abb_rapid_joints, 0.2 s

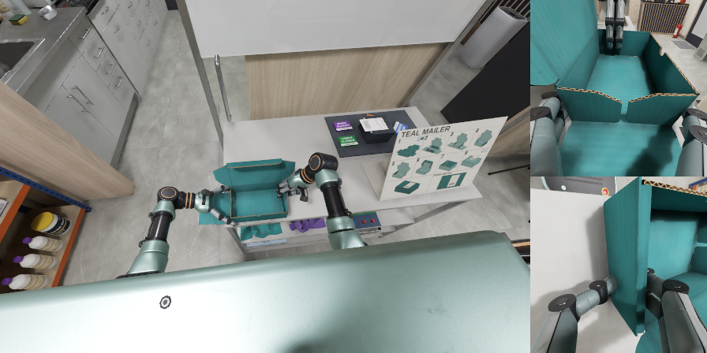R joints 3 -1 92 27 -94 -87, 432 -124 31, 0 47 -88, 1 88 47, 5, tips 0 -9 142, 12 13 146, -12 13 145. L joints 6 8 67 75 -87 -18, 420 85 31, -1 -92 -39, -100 1 0, 126, tips 0 85 140, 12 -70 148, -12 -70 148. Torso joints 830. Base. Head -7 60. Camera 117 -8 754, 49 -6 -87, -12 -99 0
T_ROB_R: MoveAbsJ [2.6,-0.6,92.4,27.5,-94.3,-87.2], vmax, fine, tool0;
T_ROB_R: g_MoveTo 4.8;
T_ROB_R: Set_thumb [0.0,-8.9,142.3];
T_ROB_R: Set_index [11.5,13.0,145.5];
T_ROB_R: Set_middle [-11.5,12.9,145.4];
T_ROB_L: MoveAbsJ [5.6,7.7,66.8,74.9,-86.6,-17.6], vmax, fine, tool0;
T_ROB_L: g_MoveTo 126.1;
T_ROB_L: Set_thumb [0.0,85.0,140.3];
T_ROB_L: Set_index [11.5,-70.5,147.9];
T_ROB_L: Set_middle [-11.5,-69.9,148.0];
Set_torso [829.9];
Set_base [0.0,0.0,0.0];
Set_head [-6.9,60.3];

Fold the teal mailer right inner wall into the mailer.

T_ROB_R: MoveAbsJ [9.0,-6.2,85.2,18.9,-93.4,-87.3], vmax, fine, tool0;
T_ROB_R: g_MoveTo 0.0;
T_ROB_R: Set_thumb [0.0,8.5,132.7];
T_ROB_R: Set_index [11.5,-1.7,139.5];
T_ROB_R: Set_middle [-11.5,-1.7,139.5];
T_ROB_L: MoveAbsJ [13.4,9.7,56.3,76.0,-87.9,-20.7], vmax, fine, tool0;
T_ROB_L: Set_thumb [0.0,90.0,136.3];
T_ROB_L: Set_index [11.5,-81.5,141.9];
T_ROB_L: Set_middle [-11.5,-80.9,142.0];
Set_base [0.1,0.0,0.0];
